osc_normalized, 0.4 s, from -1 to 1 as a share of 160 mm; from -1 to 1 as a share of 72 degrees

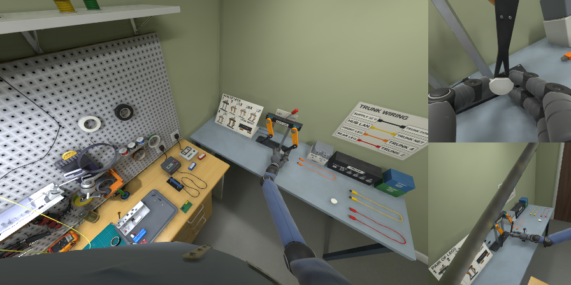R 1011 -261 52, 95 -29 -15, -32 -80 -50, 27, tips 0 -26 176, 15 23 178, -15 24 178. Base. Camera 133 21 959, 65 22 -73, 32 -95 0

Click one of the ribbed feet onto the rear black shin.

[0.005, -0.001, 0.014, 0.000, 0.000, 0.000, 0.56, 0.000, -0.084, 0.019, 0.000, 0.070, 0.015, 0.000, 0.085, 0.021, 0.000, 0.000, 0.000]
